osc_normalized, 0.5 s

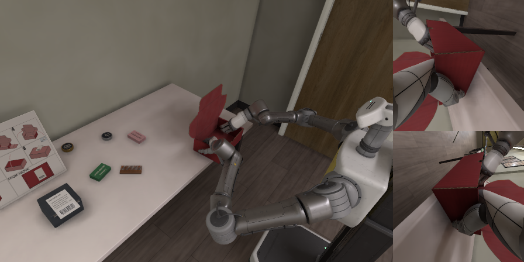R 695 -126 803, 69 -6 -72, 5 100 -4, 3, tips 17 42 133, 24 61 134, 7 63 134, -11 63 131. L 696 114 807, 75 15 -65, -11 99 10, 4, tips 17 -40 132, 24 -60 135, 6 -60 135, -11 -59 130. Base. Camera 182 1006 1748, 41 -66 -62, -81 -59 9

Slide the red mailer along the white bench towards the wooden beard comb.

[-0.042, 0.015, -0.004, 0.000, -0.001, -0.024, 1.00, 0.000, 0.000, 0.000, 0.000, 0.000, 0.000, 0.000, 0.000, 0.000, 0.000, 0.000, 0.000, -0.018, 0.008, 0.000, 0.004, 0.011, -0.021, 1.00, 0.000, 0.000, 0.000, 0.000, 0.000, 0.000, 0.000, 0.000, 0.000, 0.000, 0.000, 0.000, 0.000, 0.000, 0.000]
